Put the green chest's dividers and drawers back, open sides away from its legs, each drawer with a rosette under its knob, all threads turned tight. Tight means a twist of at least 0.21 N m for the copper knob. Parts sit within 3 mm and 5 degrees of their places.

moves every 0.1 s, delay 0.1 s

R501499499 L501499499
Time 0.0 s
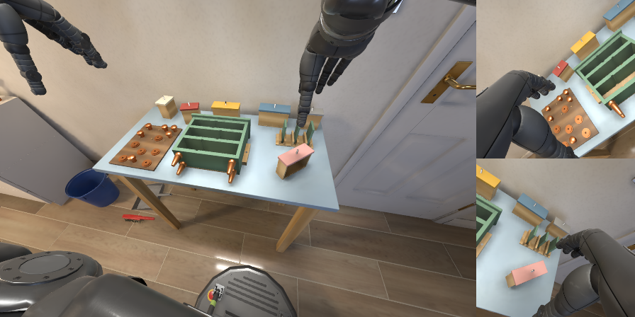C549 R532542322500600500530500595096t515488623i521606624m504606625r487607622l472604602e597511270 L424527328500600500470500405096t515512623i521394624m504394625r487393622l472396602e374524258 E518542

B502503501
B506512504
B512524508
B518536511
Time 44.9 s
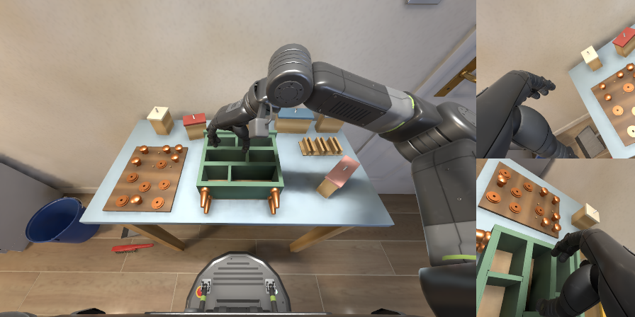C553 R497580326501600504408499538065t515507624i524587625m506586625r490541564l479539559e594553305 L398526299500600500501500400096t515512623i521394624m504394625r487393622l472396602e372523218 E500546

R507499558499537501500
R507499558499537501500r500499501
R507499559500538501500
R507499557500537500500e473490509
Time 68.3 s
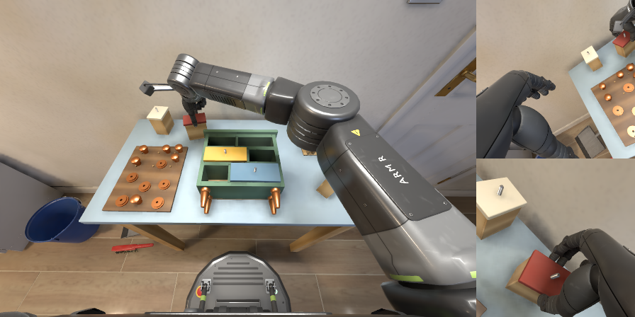C553 R461595370500600500474500597049t515512625i523577626m507577626r490540566l479539560e539546310 L398526299500600500501500400096t515512623i521394624m504394625r487393622l472396602e372522217 E500546

Rt501519498i500494499m499491498r500500497l501500497
Rt501524496i499490498m499489497
R501494499r500500497l501501497
R501486499t501523496i499489498m500487497r500500497l501500497e498490498
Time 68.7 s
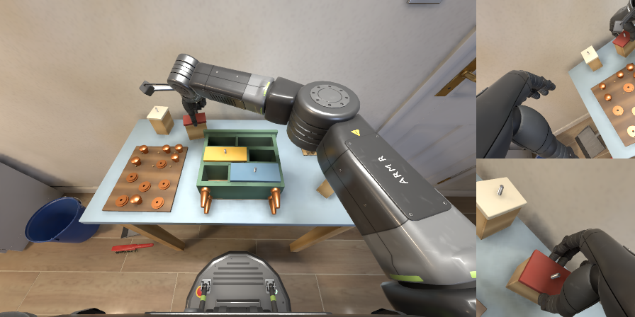C553 R461595370500600500474500597047t515514624i524576625m506576625r491540563l479539557e539546310 L398526299500600500501500400096t515512623i521394624m504394625r487393622l472396602e372522217 E500546

R502473498l500500498
R504461496r499500497l500500498
R509455493500501500500
R515454489r500501497l500501498
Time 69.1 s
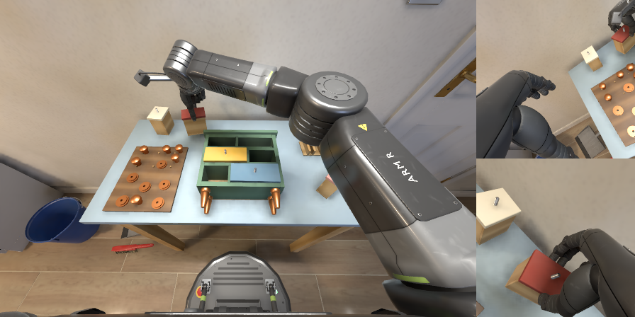C553 R461586370500600500474500597047t515514625i524576625m506576625r490540560l479539554e539541309 L398526299500600500501500400096t515512623i521394624m504394625r487393622l472396602e372523217 E500546

R523459483500503500500e525474499
R530465477500504500500
R537470472500505500500r499501499l500501499
R541477469499505500500
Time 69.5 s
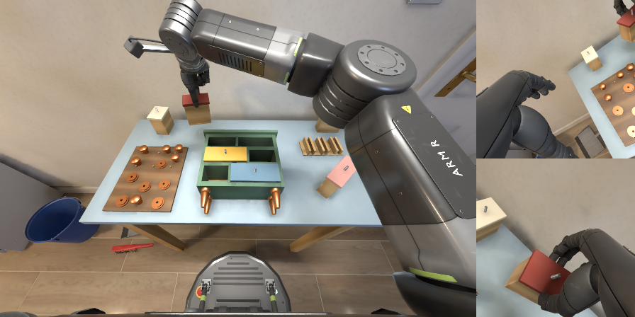C553 R470569364499600501478499597047t515514625i524576625m506576625r490541557l479540552e549531309 L398526299500600500501500400096t515512623i521394624m504394625r487393622l472396602e372523217 E500546

R544483467499505500500
R544489466499505500500r500501499l500501499e544489494
R544493466500506499500e544491491
R545496466499506499500e541494490
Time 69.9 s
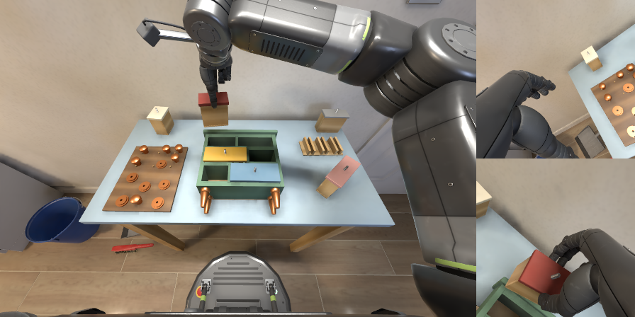C553 R486562351499600501485499599046t515514625i524576625m506576625r490542557l478541552e568526308 L398526299500600500501500400096t515512623i521394624m504394625r487393622l472396602e372523217 E500546

R545498466499506500500e540495488
R545498466499506500500
R544499466499505500500
R542501468499505499500
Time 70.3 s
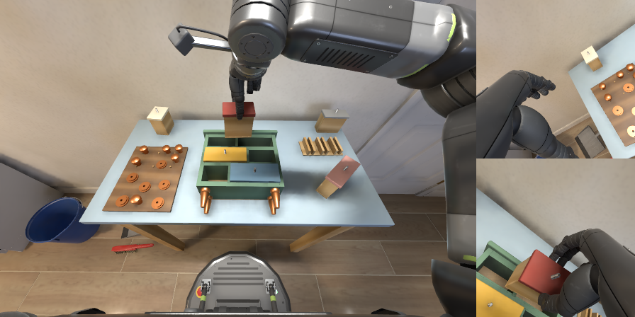C553 R504561338499600501493499600046t515514625i524576625m506576625r490542556l478542551e585524303 L398526299500600500501500400096t515512623i521394624m504394625r487393622l472396602e372523217 E500546

R534505474499504499500
R524511482499503500500
R515516489499502500500
R507519496
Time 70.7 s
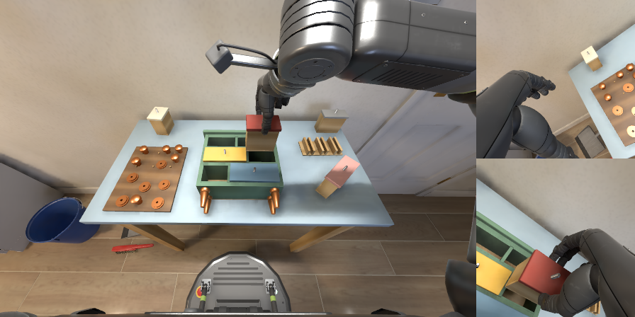C553 R518563327499600501499499600046t515514625i524576625m506576625r490542556l478542551e598525298 L398526299500600500501500400096t515512623i521394624m504394625r487393622l472396602e371523218 E500546

R503516499
hold
hold
hold
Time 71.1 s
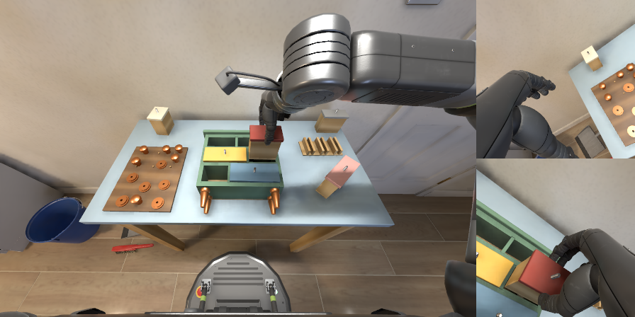C553 R520570326500600500500500600046t515514625i524576625m506576625r490542556l478542551e600529298 L398526299500600500501500400096t515512623i521394624m504394625r487393622l472396602e372523218 E500546

R501503500500500499500
R500507501500500498500
R500510500
R501510500
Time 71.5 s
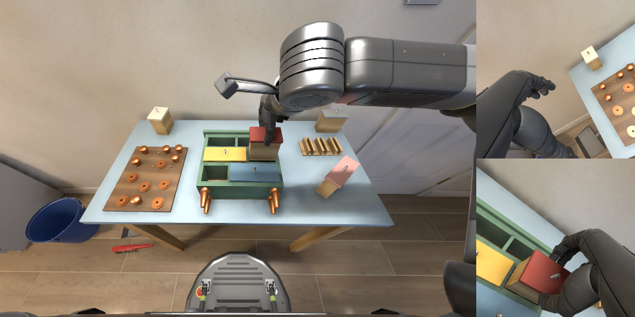C553 R520572327501600500500500600046t515514625i524576625m506576625r490542556l478542551e599529299 L398526299500600500501500400096t515512623i521394624m504394625r487393622l472396602e371523218 E500546

hold
hold
R501499499
hold
hold
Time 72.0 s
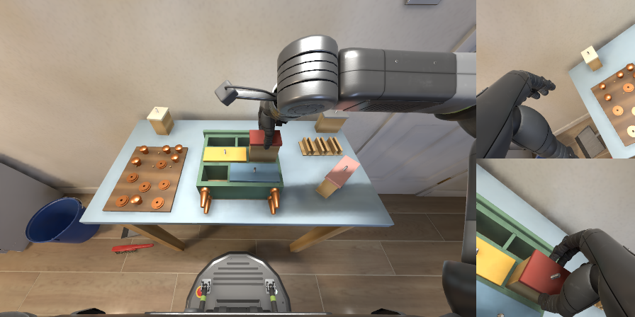C553 R520574326502600500500500600046t515514625i524576625m506576625r490542556l478542551e599531299 L398526299500600500501500400096t515512623i521394624m504394625r487393622l472396602e372523218 E500546

hold
hold
R501500500
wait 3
R501510500e499503501
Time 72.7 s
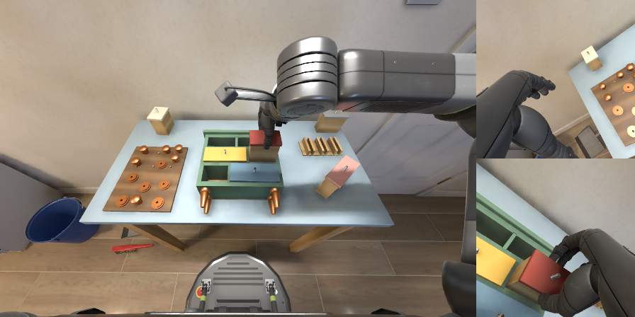C553 R520574327502600500500500600046t515514625i524576625m506576625r490542556l478542551e599531299 L398526299500600500501500400096t515512623i521394624m504394625r487393622l472396602e372523218 E500546

R501522500e501508502
R501530500e499514504
R501530500e499515504
R501524500
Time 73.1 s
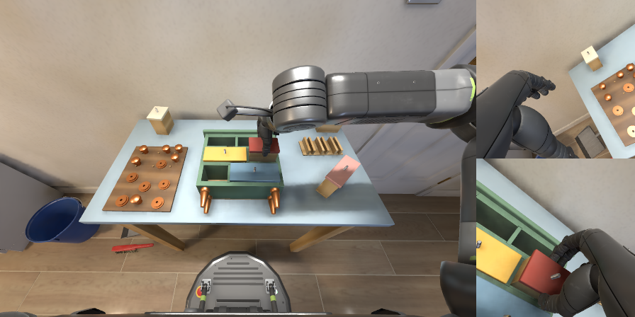C553 R520583326502600500500500600046t515514625i524576625m506576625r490542556l478542551e599533300 L398526299500600500501500400096t515512623i521394624m504394625r487393622l472396602e372523217 E500546

R500515499
R501507499
hold
hold
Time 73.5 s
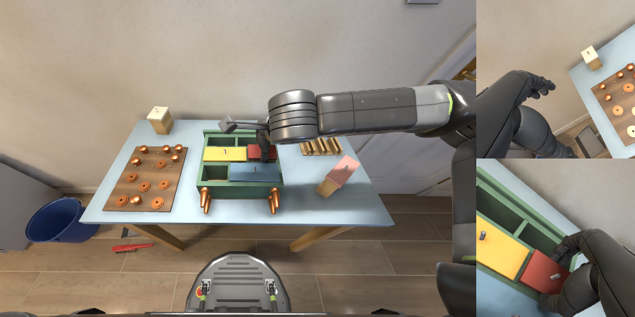C553 R520589327501600500500500600046t515514625i524576625m506576625r490542556l478542551e599537301 L398526299500600500501500400096t515512623i521394624m504394625r487393622l472396602e372523218 E500546

hold
Rt501518497i499492499m500491498
Rt500506500i500497500m500497500
Rt500499500i500501500m500501500
Ri500501500
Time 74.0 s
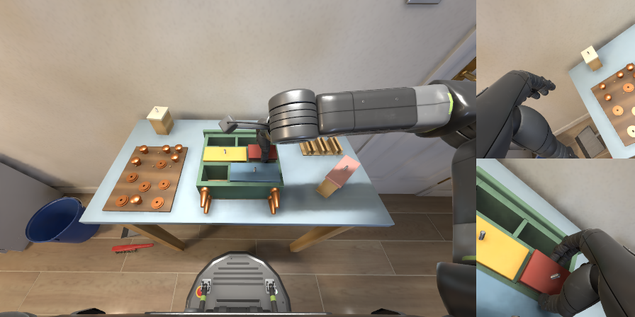C553 R520589327502600500500500600048t515514625i524577625m507577626r490542556l478542551e599537301 L398526299500600500501500400096t515512623i521394624m504394625r487393622l472396602e372523217 E500546

Rt500498500i500502500m500501500
R501499500t500497500i500502500m500502500
R501493499t500494500i500506500m500507500r500499501l500499501
R502486499501499500500t500494500m500507499r500497503l500500503
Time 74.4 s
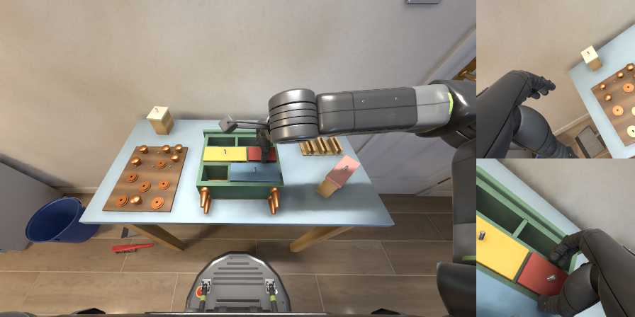C553 R520589327502600500500500600053t515511625i524579625m507579626r490542556l478542551e599537301 L398526299500600500501500400096t515512623i521394624m504394625r487393622l472396602e372523217 E500546

R506480498501497500500t500498500m500504499r500498506l500499504
R513479497500495500500t500501500l501498506
R526484494500492500500r500500503
R537491492500488501500r500500502l500500502
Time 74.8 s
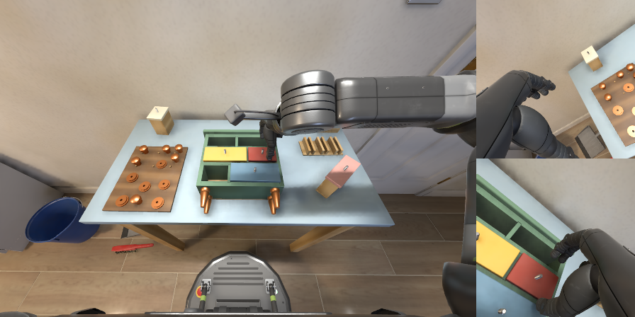C553 R523581326502600500494500600061t515508625i524584625m507584625r490540562l478540557e602535299 L398526299500600500501500400096t515512623i521394624m504394625r487393622l472396602e372523217 E500546

R546496490500484501500t500501500r500500502l500500502e553511454
R551498489500482501500r500500502e555514443
R553499488500481500500r500500502e549516437
R553500488500481500500r500500502
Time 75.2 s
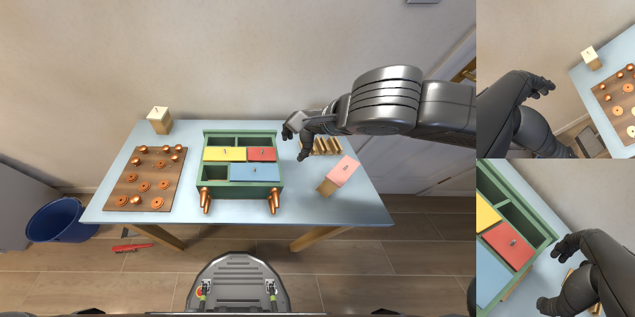C553 R542580322501600501472499596060t515509625i524584625m507584625r490540564l478540559e622538281 L398526299500600500501500400096t515512623i521394624m504394625r487393622l472396602e371523217 E500546

R554500488500481500500
R554500488499481500500l501499500
R551499489499482500500
R547500491500483500500
